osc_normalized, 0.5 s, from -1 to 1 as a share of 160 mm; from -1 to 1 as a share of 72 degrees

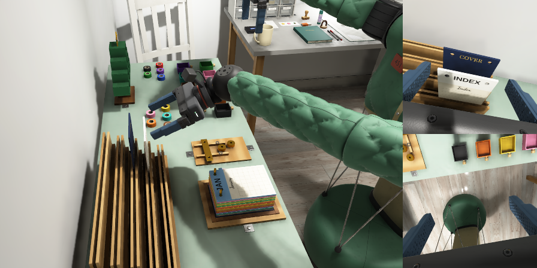R 608 -207 314, 0 0 -100, 0 -100 0, 110. L 953 64 188, 90 -6 -42, -7 -100 0, 110. Camera 1006 752 684, -19 -76 -62, -97 24 1

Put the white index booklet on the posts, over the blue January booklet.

[0.000, 0.001, 0.000, 0.000, 0.000, 0.000, -1.00, 0.111, -0.005, -0.142, 0.000, 0.000, 0.000, -1.00]
